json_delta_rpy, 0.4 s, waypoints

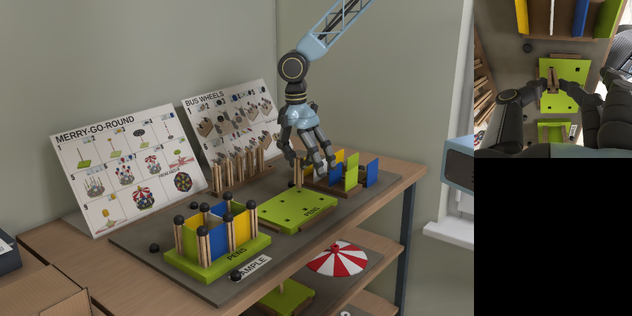R 701 207 130, -4 -2 -100, -92 -38 5, 12, tips 0 -20 175, 30 95 176, 0 16 178, -30 95 176. Camera -377 849 627, 86 -36 -36, -40 -91 -5

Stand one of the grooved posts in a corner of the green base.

{"arm": {"position": {"x": -0.8, "y": 1.9, "z": -12.0}, "rotation": {"roll": -0.4, "pitch": 0.3, "yaw": 0.5}, "grip": 0.00, "thumb": {"thumb_x": 0.0, "thumb_y": 32.0, "thumb_z": -16.9}, "index": {"index_x": 0.0, "index_y": -0.4, "index_z": 0.2}, "middle": {"middle_x": 0.0, "middle_y": -47.4, "middle_z": -31.6}, "ring": {"ring_x": 0.0, "ring_y": -0.4, "ring_z": 0.2}}}
